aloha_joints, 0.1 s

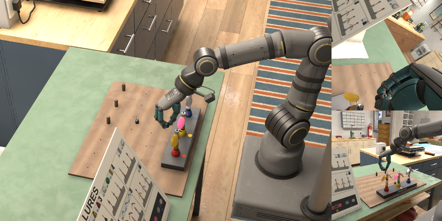R joints -40 -21 -26 124 2 40 -18, 399 104 152, 0 1 -100, 86 51 0, 4, tips 12 30 104, 20 49 105, 5 45 105. Torso joints 447. Base. Camera 171 1218 1232, 15 -72 -67, -97 -23 3
[-0.707, -0.375, -0.453, 2.162, 0.036, 0.694, -0.321, 0.05, 0.012, 0.030, 0.104, 0.020, 0.049, 0.105, 0.005, 0.045, 0.105, 0.447, 0.000, 0.000, 0.000]

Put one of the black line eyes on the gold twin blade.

[-0.606, -0.486, -0.283, 2.201, -0.077, 0.772, -0.087, 0.00, 0.013, 0.036, 0.102, 0.020, 0.045, 0.104, 0.005, 0.042, 0.104, 0.447, 0.000, 0.000, 0.000]
